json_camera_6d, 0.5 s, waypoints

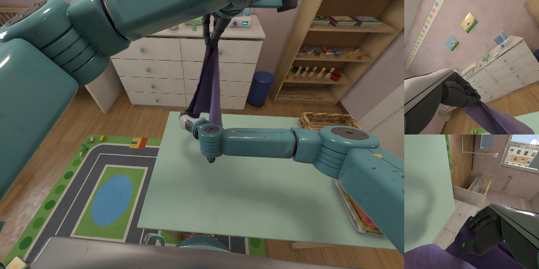R -21 -63 605, 28 -34 90, -95 -25 20, 35, tips 15 22 125, 21 72 126, 4 72 125. L 27 -244 399, -10 32 94, 28 92 -28, 0, tips 14 -42 126, 24 -48 125, 4 -51 127. Base. Camera 1375, 0 -61 -79
{"right": {"position": [-0.021, -0.063, 0.605], "rotation": [-0.158, 0.905, 0.394, -0.948, -0.251, 0.197], "gripper": 0.035, "thumb": [0.015, 0.022, 0.125], "index": [0.021, 0.072, 0.126], "middle": [0.004, 0.072, 0.125]}, "left": {"position": [0.027, -0.244, 0.399], "rotation": [0.955, -0.232, 0.183, 0.277, 0.919, -0.282], "gripper": 0.000, "thumb": [0.014, -0.042, 0.126], "index": [0.024, -0.048, 0.125], "middle": [0.004, -0.051, 0.127]}, "base": [0.000, 0.000, 0.000]}

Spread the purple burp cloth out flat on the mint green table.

{"right": {"position": [-0.020, -0.079, 0.593], "rotation": [-0.171, 0.877, 0.450, -0.926, -0.298, 0.230], "gripper": 0.035, "thumb": [0.016, 0.022, 0.125], "index": [0.021, 0.072, 0.126], "middle": [0.004, 0.072, 0.125]}, "left": {"position": [0.027, -0.244, 0.399], "rotation": [0.955, -0.233, 0.183, 0.278, 0.918, -0.281], "gripper": 0.000, "thumb": [0.017, -0.066, 0.116], "index": [0.020, -0.034, 0.118], "middle": [0.005, -0.041, 0.122]}, "base": [0.000, 0.000, 0.000]}
